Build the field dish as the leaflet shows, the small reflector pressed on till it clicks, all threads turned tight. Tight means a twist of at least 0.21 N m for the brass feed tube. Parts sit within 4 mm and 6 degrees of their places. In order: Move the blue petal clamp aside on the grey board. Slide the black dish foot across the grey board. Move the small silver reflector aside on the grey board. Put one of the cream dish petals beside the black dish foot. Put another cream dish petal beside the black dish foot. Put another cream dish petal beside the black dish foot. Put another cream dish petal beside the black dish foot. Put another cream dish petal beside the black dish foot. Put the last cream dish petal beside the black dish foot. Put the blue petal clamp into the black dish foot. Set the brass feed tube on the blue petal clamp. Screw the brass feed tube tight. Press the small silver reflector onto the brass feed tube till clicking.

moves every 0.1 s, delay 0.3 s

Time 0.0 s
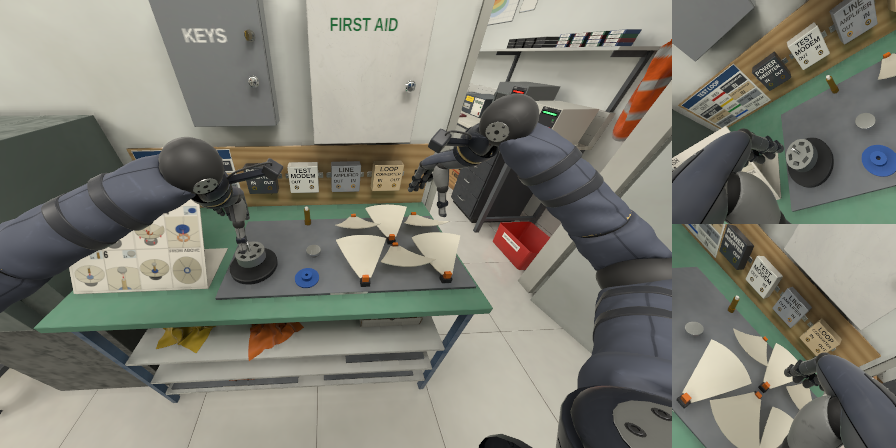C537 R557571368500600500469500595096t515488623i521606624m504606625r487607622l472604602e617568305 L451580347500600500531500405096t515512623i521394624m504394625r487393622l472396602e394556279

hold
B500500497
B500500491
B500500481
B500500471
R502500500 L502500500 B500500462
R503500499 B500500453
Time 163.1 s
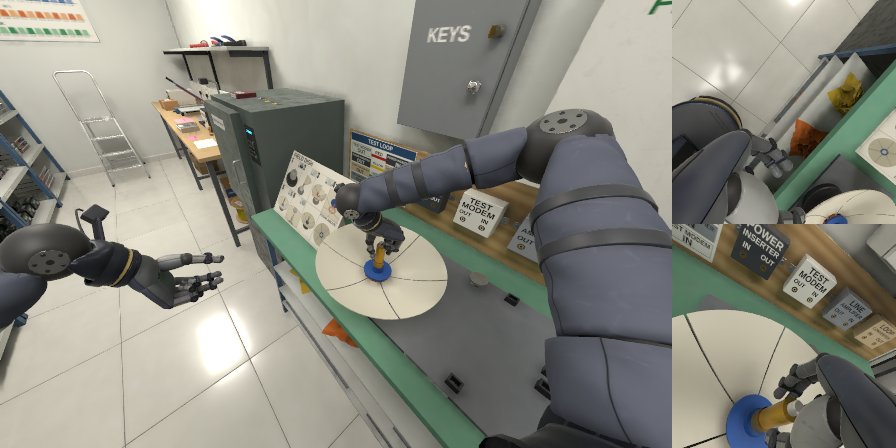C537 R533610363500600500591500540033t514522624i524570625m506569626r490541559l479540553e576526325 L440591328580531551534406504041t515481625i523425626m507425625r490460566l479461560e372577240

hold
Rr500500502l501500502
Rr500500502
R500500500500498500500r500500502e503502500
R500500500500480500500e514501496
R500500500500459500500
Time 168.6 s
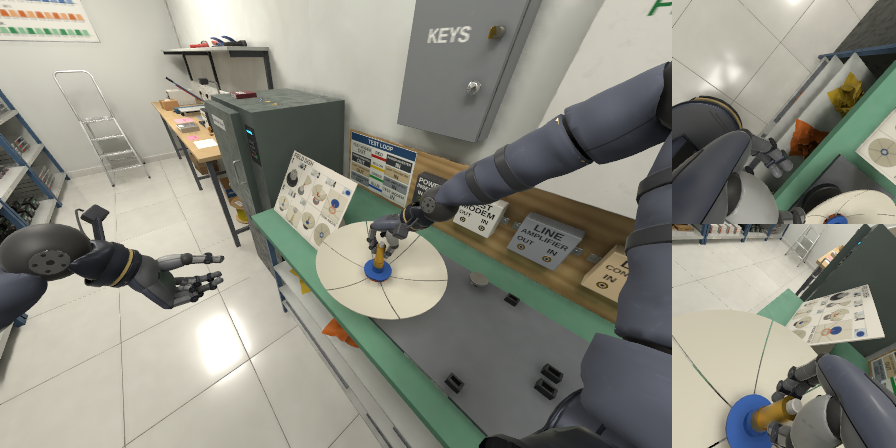C537 R534610364500600500432500573017t514530624i524562625m505561625r490542556l478541552e588505307 L440591329580531551533406504041t515481625i523425626m507425625r490460566l479461560e372577240

hold
Rt502515495i498493497m500493497
Rt502512497i498494498m500494498
hold
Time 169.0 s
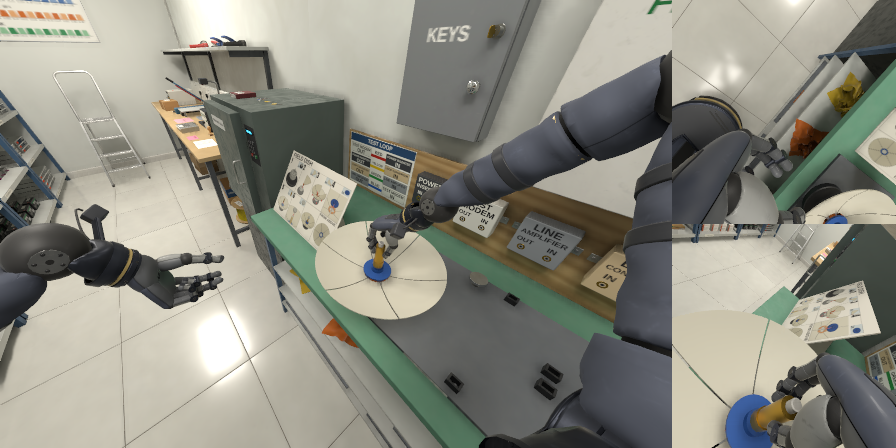C537 R533610363499600500433499574017t515530624i524562625m505561625r490543556l478542551e585503306 L440591328580531551534406504041t515481625i523425626m507425625r490460566l479461560e372577240

hold
Rt501508498i499496499m500496499
Rt500502500i500499500m500499500
Rt500499500i500501500m500501500
Rt500498500i500502500m500502500
Rt500497500i500504500m500504500
Rt500495500i500506500m500507500r500499501l500500501
Rt500492500i500508500m500510500r500498504l500498504
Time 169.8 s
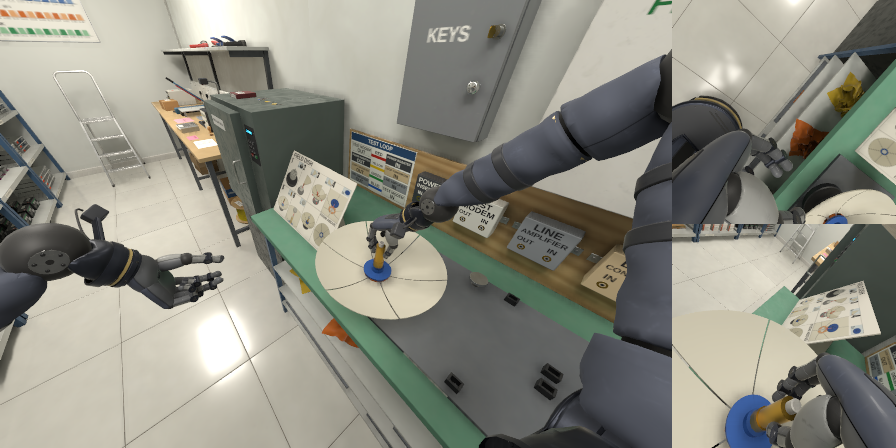C537 R533610363499600500433500574020t515528624i524564626m505562626r490543556l478542551e585503306 L440591328580531551534406504041t515481625i523425626m507425625r490460566l479461560e372577240

Rt500494500l501497504
Ri500504500m501505499r500498506l501499503
Rr500500504
Rr500500504l500500502
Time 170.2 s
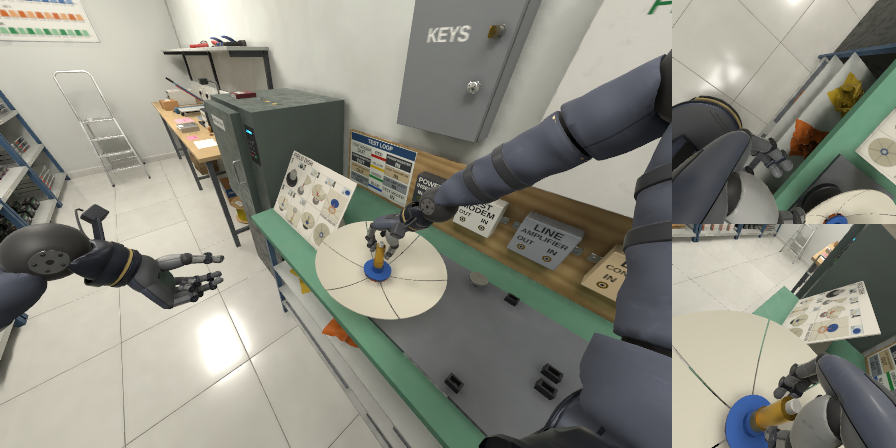C537 R533610363499600500433500574032t515523624i524570625m506570626r490542557l478541552e585503306 L440591328580531551534406504041t515481625i523425626m507425625r490460566l479461560e372577240

Rr500500502
R500496500r500500502l500500502
R500485500r500500502l500500502e509497491
R501471499e519496483
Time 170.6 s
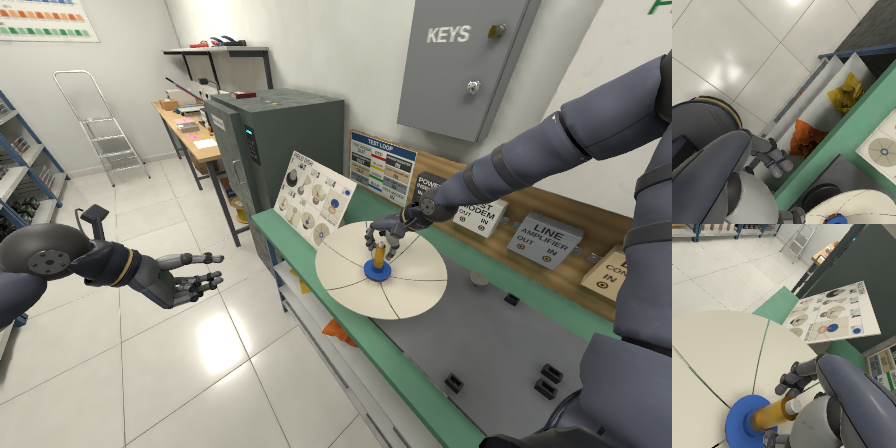C537 R533610363500600500433500574040t515520624i524574625m506574625r490541563l478540555e585503306 L440591328580531551534406504041t515481625i523425626m507425625r490460566l479461560e372577240

R505459496r500499501e532498475
R511454492l501500501e543504470
R521456487e549512466
R530462481e547515461
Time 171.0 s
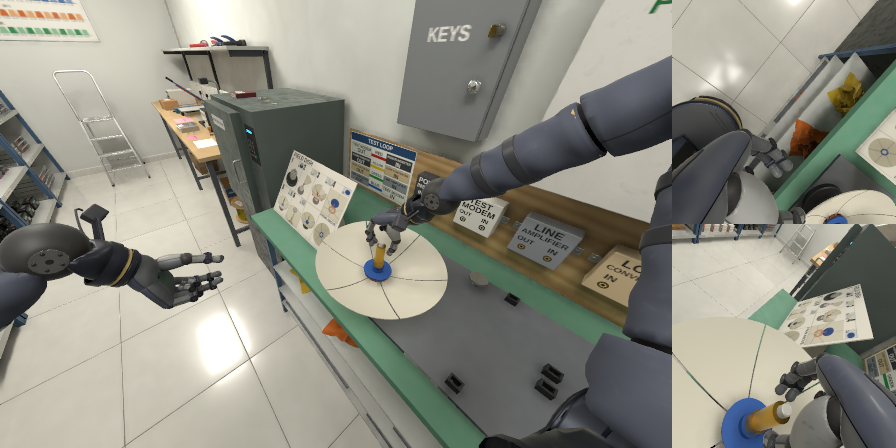C537 R534604363499600500433500574040t515519624i524574625m506574625r490541565l478540558e589502302 L440591328580531551534406504041t515481625i523425626m507425625r490460566l479461560e372577240

R536471476l500499501
R539478473
R540484472499500499500
R536490475e525518461
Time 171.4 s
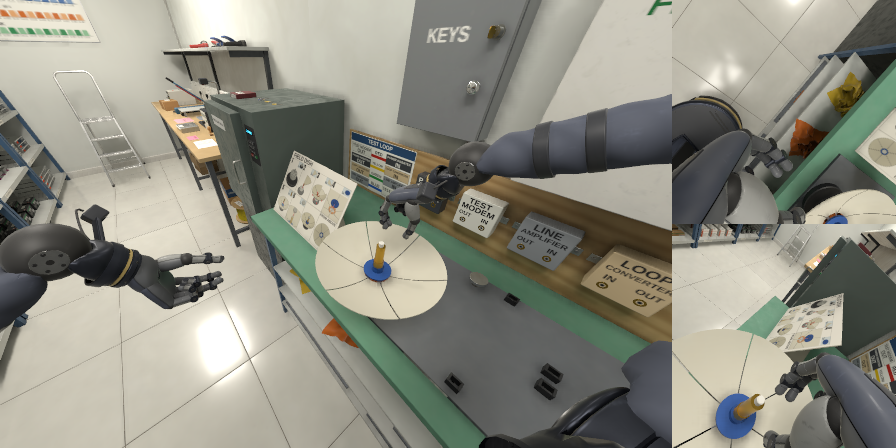C537 R542585358499600501433499574040t515519624i524574625m506574625r490540566l479540559e609506287 L440591328580531551534406504041t515481625i523425626m507425625r490460566l479461560e372578240

R520496485e511508478
R506499495e502501493
hold
hold
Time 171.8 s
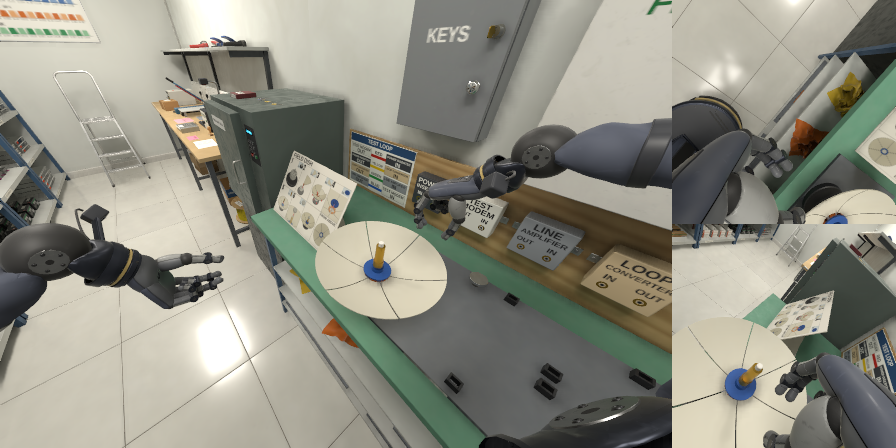C537 R558578347499600501433499575040t515519624i524574625m506574625r490540566l479539560e624515269 L440591328580531551534406504041t515481625i523425626m507425625r490460566l479461560e371577240

hold
R502500499
R503500500500500501500
R505500502500501502500
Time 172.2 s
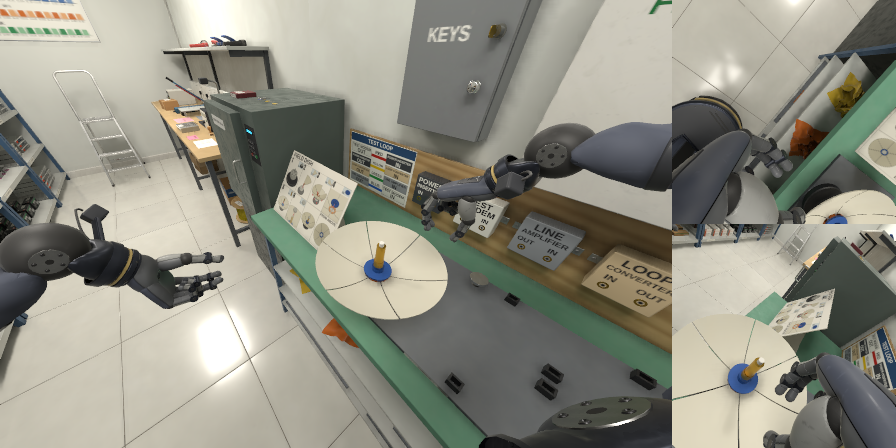C537 R560577346500600500433500574040t515519624i524574625m506574625r490540566l479539560e625515267 L440591328580531551534406504041t515481625i523425626m507425625r490460566l479461560e372577240

R508500503500501503500
R510500503500501504500
R511501502500502504500e510516495
R512502503500502505500e511520495
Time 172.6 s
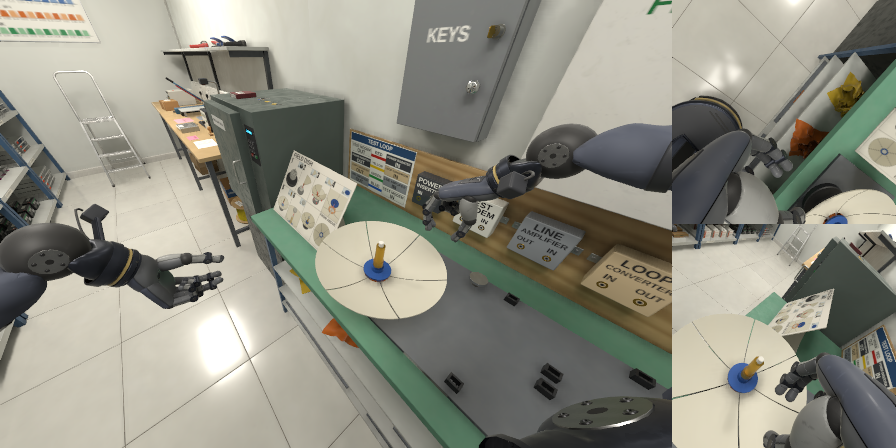C537 R561577346499600500434499575040t515519624i524574625m506574625r490540566l479539560e625516266 L440590328580531551534406504041t515481625i523425626m507425625r490460566l479461560e372577240

R511503503500501506500e511523496
R510505504500500506500e511525497
R508506505500500506500e510527500
R506508505499499507500e509529503
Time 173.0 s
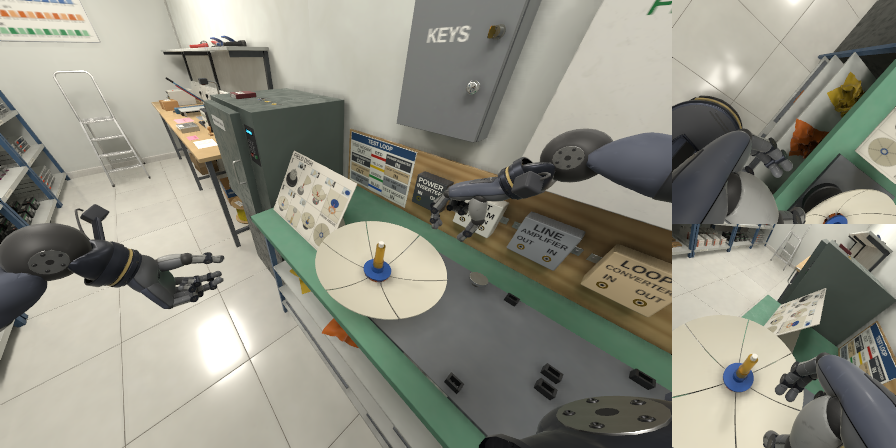C537 R565578348492600500436495576040t515519624i524574625m506574625r490540566l479539560e630523264 L440591328580531551534406504041t515481625i523425626m507425625r490460566l479461560e372577240

R502510505499497507500e508531506
R498511506499496507500e506531509
R493511507499494507500e504531512
R488510507499493506500e501530517
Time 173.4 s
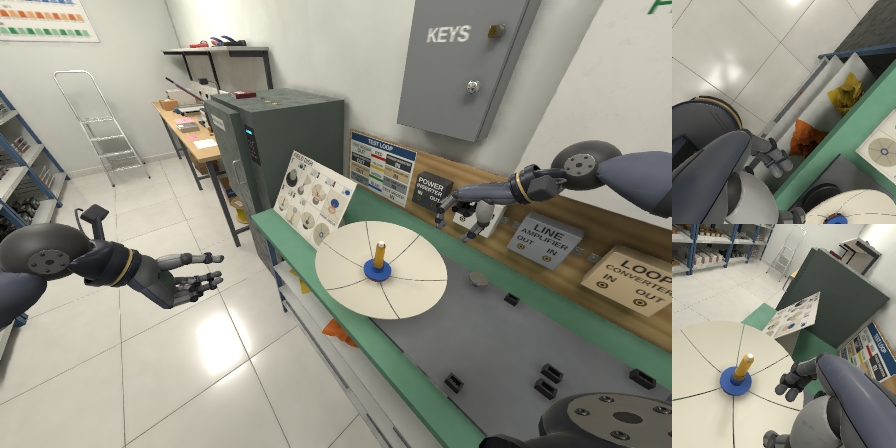C537 R568580349482598499436488576040t515519624i524574625m506574625r490540566l479539560e634535264 L440591328580531551534406504041t515481625i523425626m507425625r490460566l479461560e372577240

R483509508499491505500e499527521
R479508508500490505500e496523525
R476507508501489504500
R473505508501488502500
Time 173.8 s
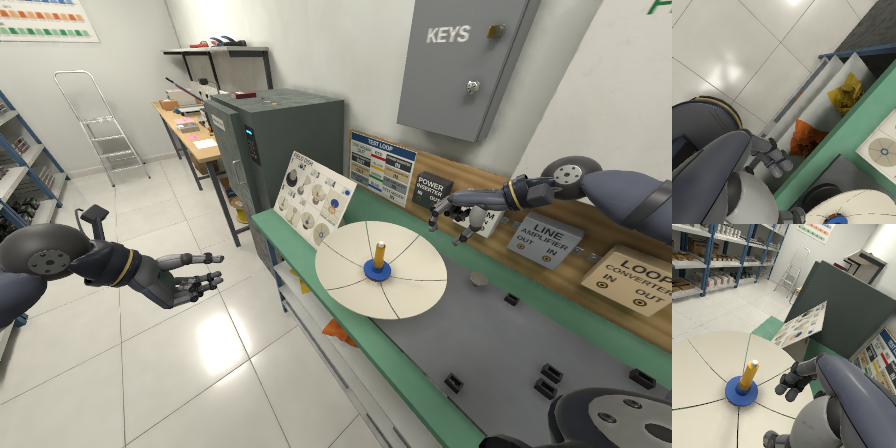C537 R565585352472596496431483571040t515519624i524574625m506574625r490540566l479539560e635548270 L440591328580531551534406504041t515481625i523425626m507425625r490460566l479461560e371577240

R472502507501487500500e488511531 Le499500500
R472499507502487499500e488505531
R471496507504486497500e485497532 Le500499500
R472496506504486496500e484493530 Le500500500
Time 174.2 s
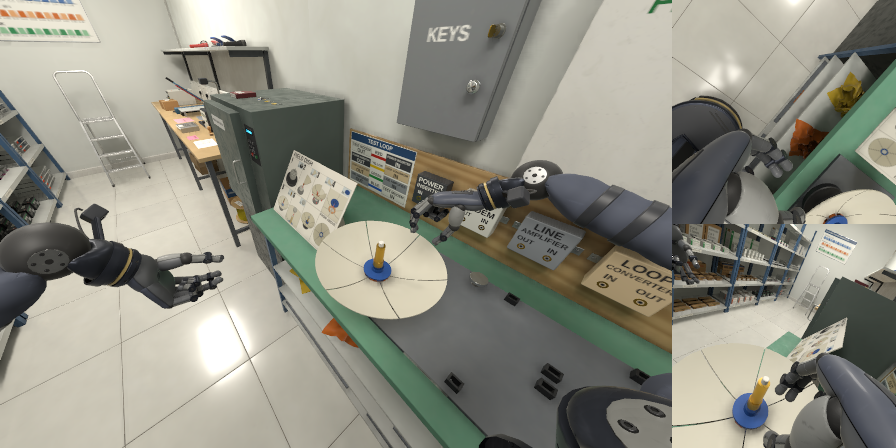C537 R555588355468594491422478558040t515519624i524574625m506574625r490540566l479539560e632557281 L440590328580531551534406504041t515481625i523425626m507425625r490460566l479461560e372577240

R476494506504487495500e484490526 Le500500500
R479493505504488494500e484487523
R483491504504490493500e485485520
R486491504504491493500e486481516
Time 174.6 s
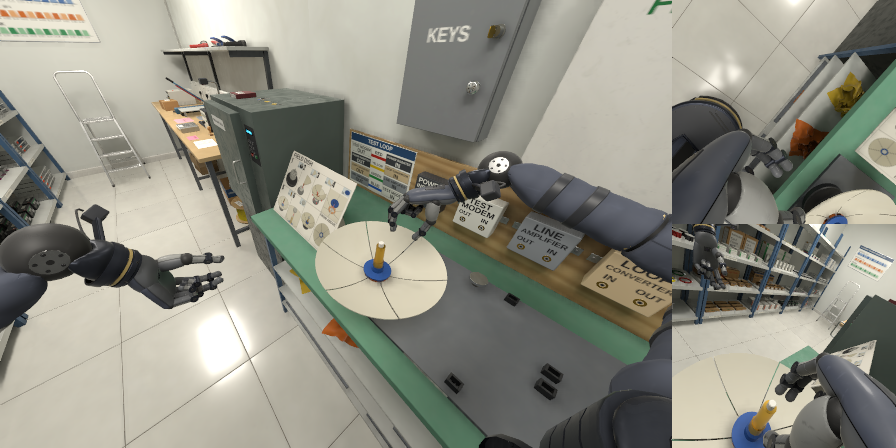C537 R543587358473596489411479540040t515519624i524574625m506574625r490540566l479539560e626557294 L440591328580531551534406504041t515481625i523425626m507425625r490460566l479461560e372577240

R489491504505492493500e486482515
R491490505505493493500e488481511
R493490504504494494500e489482509
R496491503503495494500e490484507
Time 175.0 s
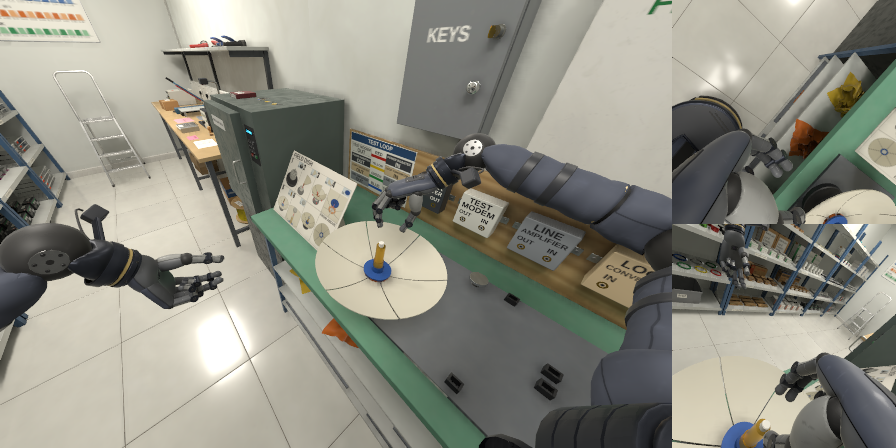C537 R536584360484598491404487524040t515519624i524574625m506574625r490540566l479539560e619550303 L440590328580531551534406504041t515481625i523425626m507425625r490460566l479461560e372577240

R497493503503496495500e492487505
R498493503503497496500e494488503
R499495502502498497500e495490502
R500497501501499498500
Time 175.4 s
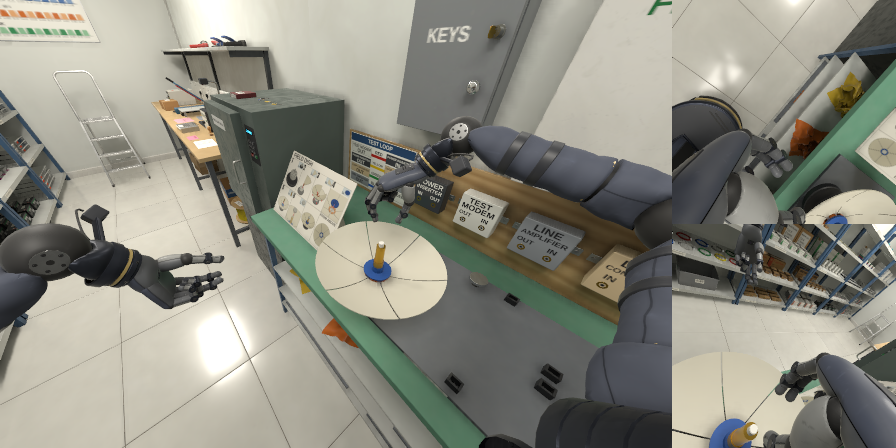C537 R533580362495600496401495514040t515519624i524574625m506574625r490540566l479539560e615543307 L440591328580531551534406504041t515481625i523425626m507425625r490460566l479461560e372577240

R500498500501499499500
R500499500
hold
hold
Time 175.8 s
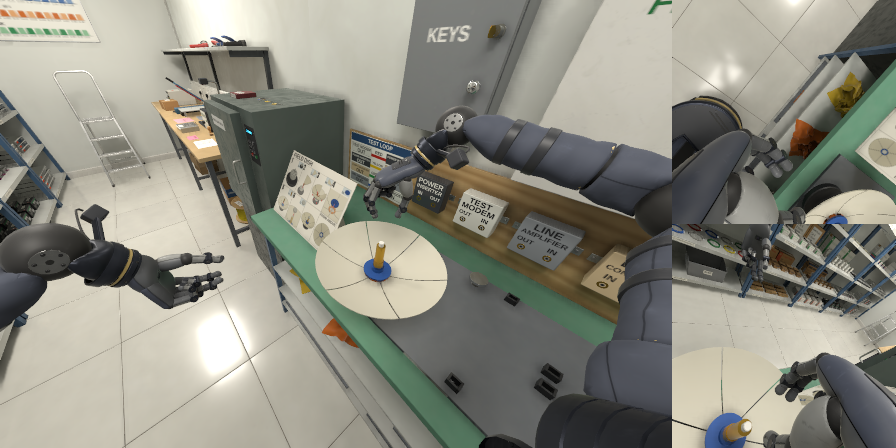C537 R533578363499600499401499511040t515519624i524574625m506574625r490540566l479539560e612539308 L440591328580531551534406504041t515481625i523425626m507425625r490460566l479461560e372577240

R500514500500492500500
R500529500500484500500
R500536500500481500500
R500536500500481500500
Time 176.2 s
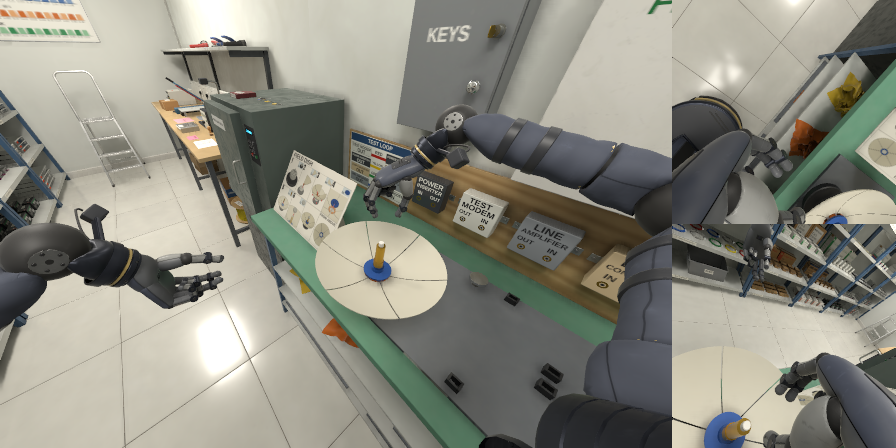C537 R533578363500600500400499509040t515519624i524574625m506574625r490540566l479539560e612539308 L440590328580531551534406504041t515481625i523425626m507425625r490460566l479461560e372577240

R500536500500481500500e489510512
R500535500500481500500e487509513
R500531499500483500500e488511512
R500528499500485500500t500502500i500498500m500498500e488509511
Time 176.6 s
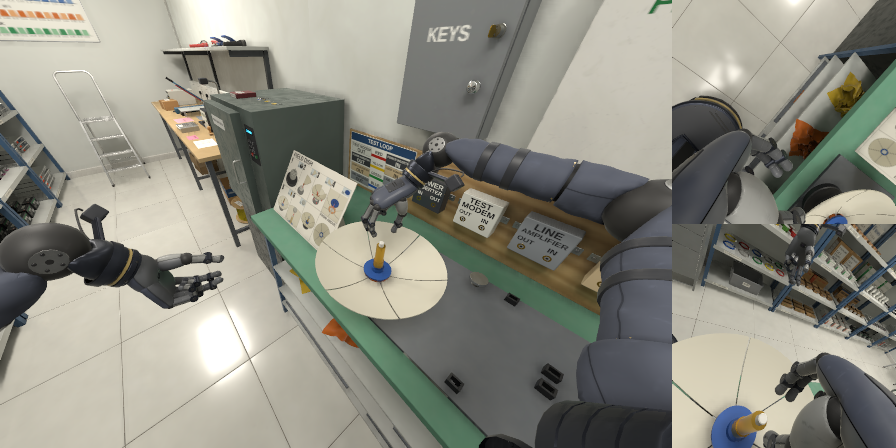C537 R533593363500600500402500481040t515519624i524574625m506574625r490540566l479539560e609544312 L440591328580531551534406504041t515481625i523425626m507425625r490460566l479461560e372577240

R500522500500488500500t500506500i500497500l500500499e490506508
R500516500500491500500t500502500i500498500l500501500e492507507
R500508500500495500500t500506499i499497500m500497500l500500499
Rt500498500i500501500m500499500l501500500
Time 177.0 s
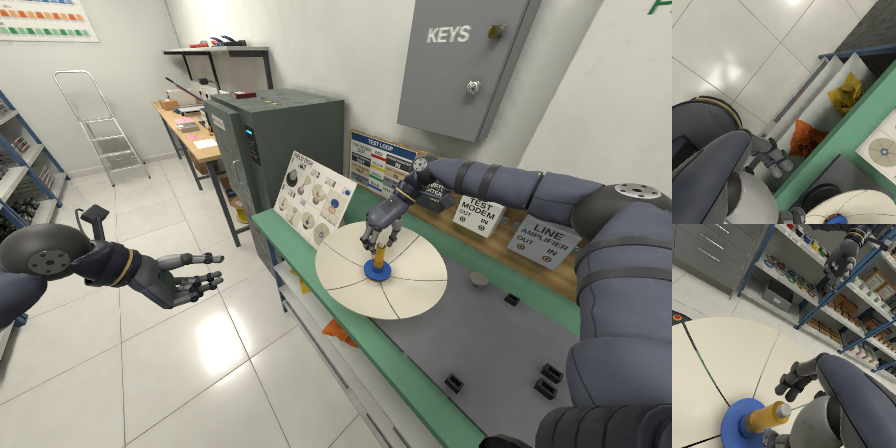C537 R533607363500600500409500457038t515520624i524573625m506574625r490540566l479539560e604548317 L440591328580531551534406504041t515481625i523425626m507425625r490460566l479461560e372577240

Rt500498500i500501500
Rl500500501
R500500500500497500500t500499500i500499500
R500500500500484500500t500501500m500499500
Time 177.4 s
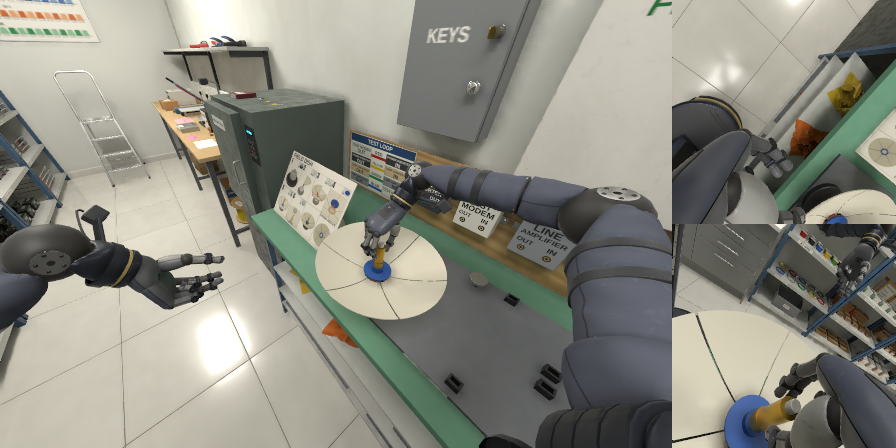C537 R533610363500600500412500452032t515524624i524571625m506571625r490540566l479539559e602551319 L440591328580531551534406504041t515481625i523425626m507425625r490460566l479461560e372578240

R500500500500470500500t500501500
R499500500500463500500e468501519
R499500500500461499500
R500500500500461499500e467499515
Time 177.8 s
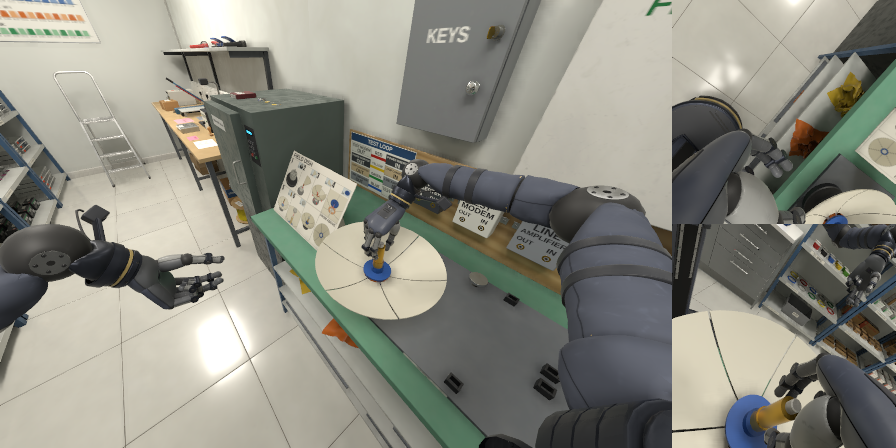C537 R533610363500600500421500438034t515522624i524571625m506571625r490540566l479539560e600551321 L440591328580531551534406504041t515481625i523425626m507425625r490460566l479461560e371578240

R500500499500464500500
R500500500500477500500
R500500500
hold
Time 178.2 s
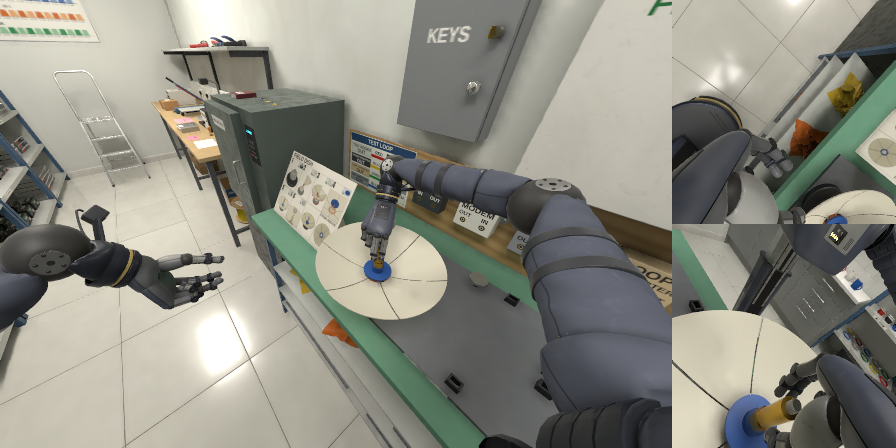C537 R533610363500600500467500405033t515523624i524571625m506571625r490540566l479539560e587551327 L440591328580531551534406504041t515481625i523425626m507425625r490460566l479461560e372577240

Rt500504500i500496500m500496500
Ri500495500
Rt500504500i500495500m500496500
Rt500504500i500495500m500496500
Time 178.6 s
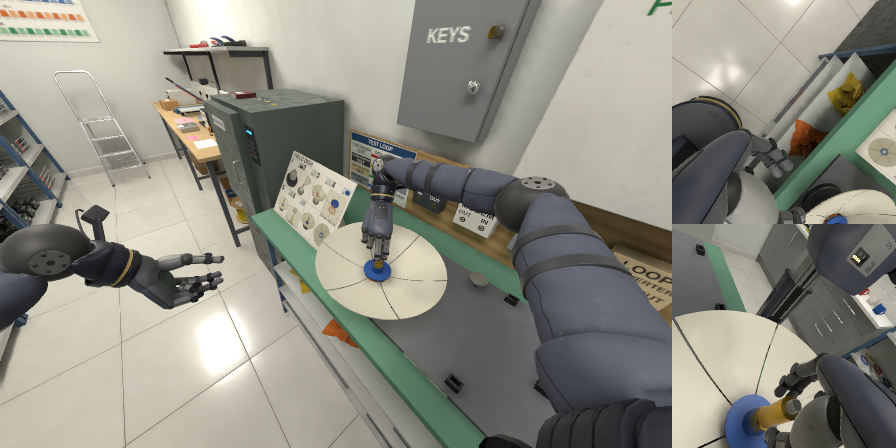C537 R533610363500600500481500402033t515523624i524571625m506570625r490540566l479539560e582551329 L440591328580531551534406504041t515481625i523425626m507425625r490460566l479461560e372577240

Rt500504500i500495500m500496500
Rt500504500i500494500m500496500
Rt500499500i500499500m500495500
Rt500505499i499497499m500499500l500500499
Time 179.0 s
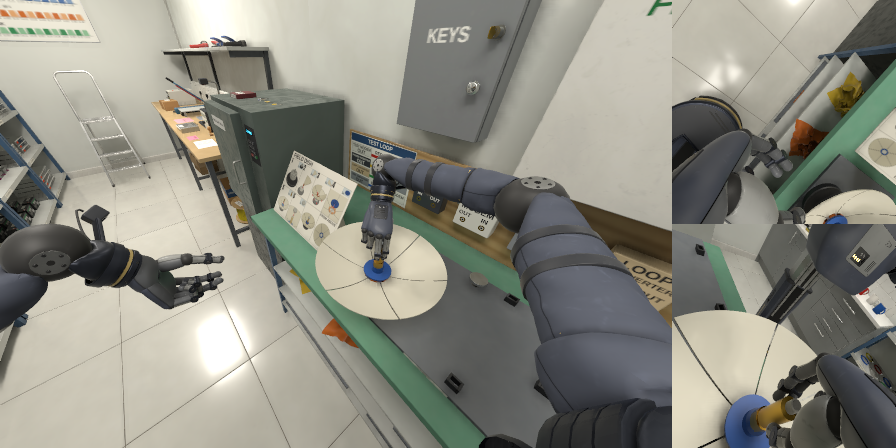C537 R533610363500600500480500402022t515528624i524564626m506565625r490540566l479539560e582551329 L440591328580531551534406504041t515481625i523425626m507425625r490460566l479461560e372577240

Rt501513497i499493498m500496498r500501498l500500498
Rt502519495i499491497m499494497r500500497l501500497
R500500500500503500500t501514496i499492497m499495497
R500500500500522500500t501514495i498491497m500493497r500500497l501501497e516497493
R500500500501542500500t501515495r500500497
R501500500500552500500t502515496i498490498m500493498l500500498
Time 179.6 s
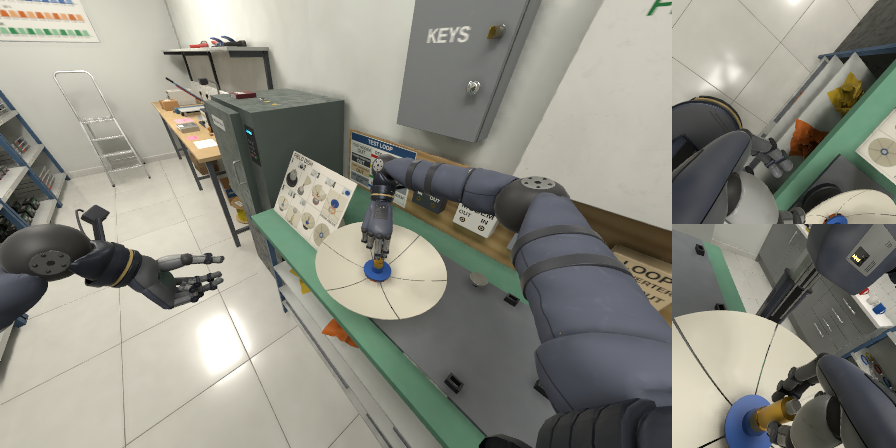C537 R533610363500600500480500402018t515530624i524563626m506563625r490540564l479539558e582551329 L440591328580531551534406504041t515481625i523425626m507425625r490460566l479461560e372577240

R501499500500554500500t502517495i498489497m499492497r500500497l500500498e544499476
R500500500500554500500t503519494m499491497l500500498
R500500500501553501500t504520493i498488496m500490496r499501497l500501498e540496471
R500499500501552501500l500501498
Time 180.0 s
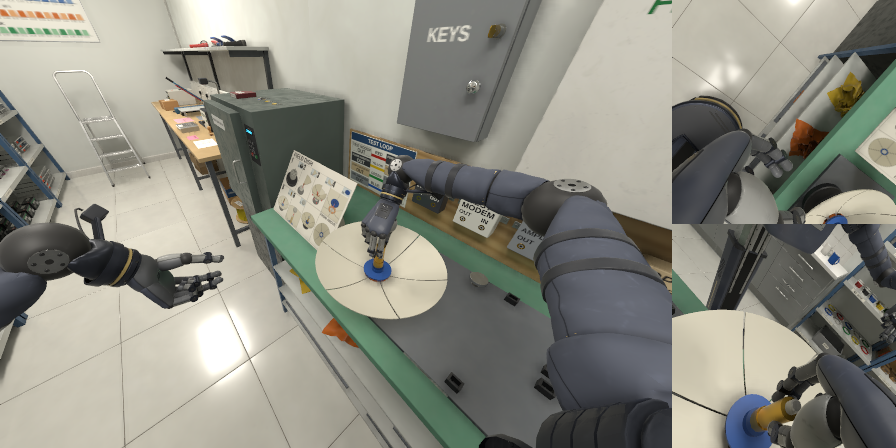C537 R533610363501600500434500425017t514530624i524562626m507563625r491540561l479540555e594551324 L440590328580531551534406504041t515481625i523425626m507425625r490460566l479461560e372577240

R500500500500551500500t503519494i498489496m500492497e527488473
R500500500500545500500t504520493m499491496r500501499l500501499
R500499500501539500500l500501499
R500499500500535500500r500501499
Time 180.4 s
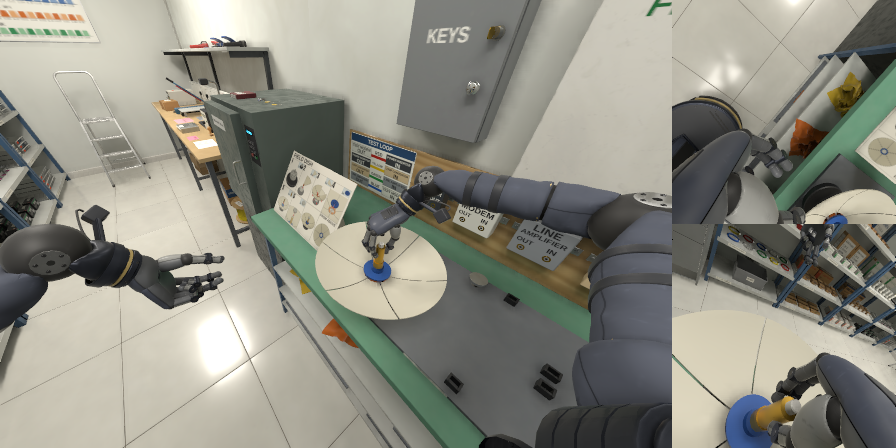C537 R533610363501600500401501484017t514530624i524562626m506562625r490541558l479540553e610550312 L440591328580531551534406504041t515481625i523425626m507425625r490460566l479461560e372578240

R500500500500534500500e506500494
R500500500500534500500t504519494m500492497r500501499
R500499500500534500500
R500499500500537500500t504520494i497488496m500491497
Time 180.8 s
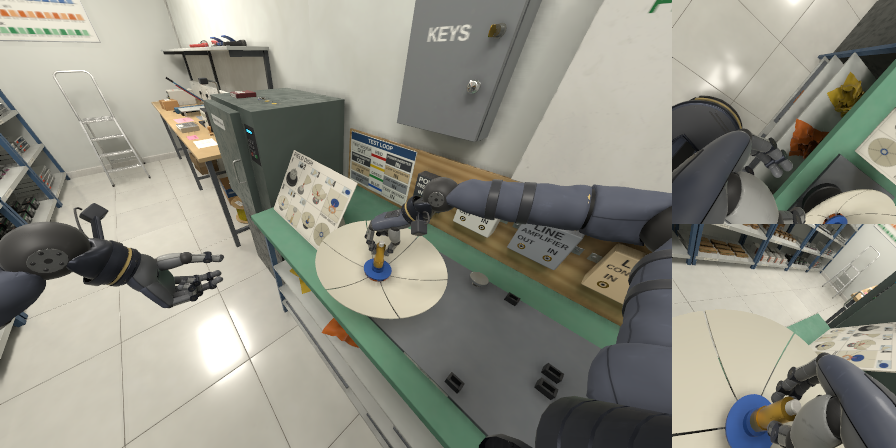C537 R533609363501600500414501552017t514530624i525562626m506562625r490542557l478542551e616544306 L440590328580531551534406504041t515481625i523425626m507425625r490460566l479461560e372577240

R499499500500540500500r500501500
R499499500500543500500
R500499500500548500500
R500499501500553499500
